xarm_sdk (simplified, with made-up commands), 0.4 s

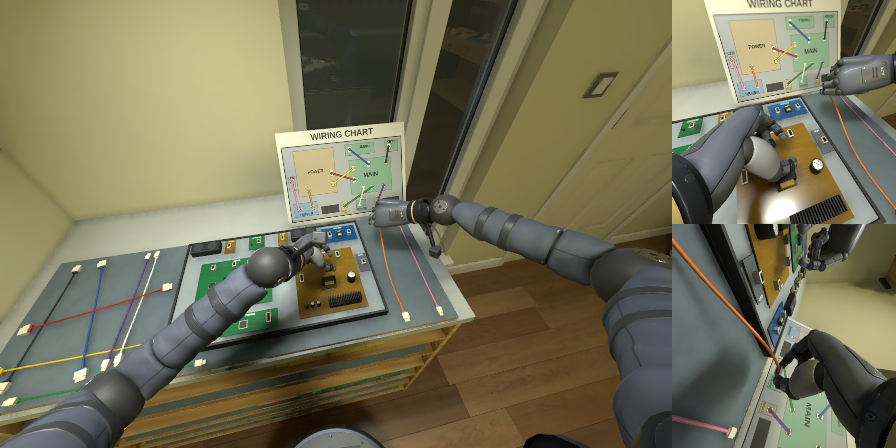R 665 -197 83, 72 7 -69, -5 100 4, 4, tips 15 34 124, 16 61 125, 6 44 65, -9 41 58, -21 40 52. L 518 -38 99, 4 -59 -81, -100 -8 0, 18, tips 15 -24 124, 15 -69 125, 6 -44 74, -10 -40 66, -21 -39 60. Base. Camera 131 -9 625, 70 -8 -71, -11 -99 0
right.set_servo_cartesian([664.9, -197.2, 82.6, 176.3, 46.4, -179.7])
right.set_gripper_position(34)
right.move_thumb(14.9, 33.8, 124.2)
right.move_index(15.5, 61.3, 125.3)
right.move_middle(6.2, 43.9, 64.8)
right.move_ring(-9.4, 40.8, 57.8)
right.move_little(-21.3, 40.2, 52.1)
left.set_servo_cartesian([518.2, -37.6, 98.8, 179.8, -36.2, -85.6])
left.set_gripper_position(156)
left.move_thumb(15.1, -23.9, 124.1)
left.move_index(15.0, -69.4, 125.0)
left.move_middle(6.3, -43.5, 74.0)
left.move_ring(-9.8, -39.9, 66.0)
left.move_little(-21.3, -39.0, 59.5)
base.move(0.0, 0.0, 0.0)

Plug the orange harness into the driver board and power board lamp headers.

right.set_servo_cartesian([618.5, -215.8, 158.8, 170.6, 38.5, -196.1])
right.set_gripper_position(0)
right.move_thumb(16.4, 47.0, 120.1)
right.move_index(17.9, 47.4, 120.9)
right.move_middle(6.2, 44.9, 63.3)
right.move_ring(-10.3, 42.7, 56.2)
right.move_little(-21.3, 41.2, 51.2)
left.set_servo_cartesian([518.1, -37.4, 99.2, 179.8, -36.2, -85.6])
left.set_gripper_position(154)
left.move_thumb(15.1, -24.4, 123.6)
left.move_index(14.7, -69.7, 125.0)
left.move_middle(6.2, -43.5, 74.1)
left.move_ring(-9.9, -40.0, 65.8)
left.move_little(-21.1, -39.0, 59.7)
